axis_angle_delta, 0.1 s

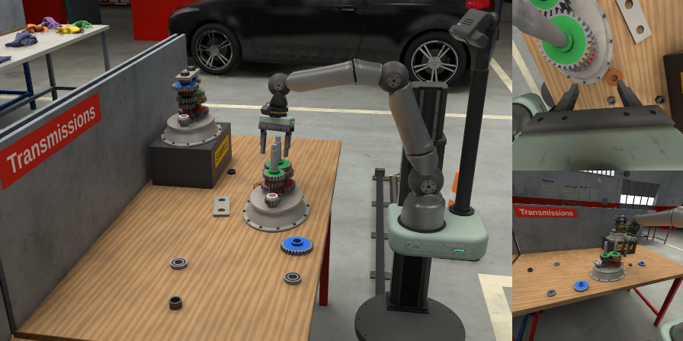R 115 -510 155, 23 -5 -97, -25 -97 -1, 72. Camera 1920 -252 863, -91 -16 -39, -17 99 -2

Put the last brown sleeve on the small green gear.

position: -0.6 -1.3 -1.4; rotation: 0.01 0.33 0.94 9.6
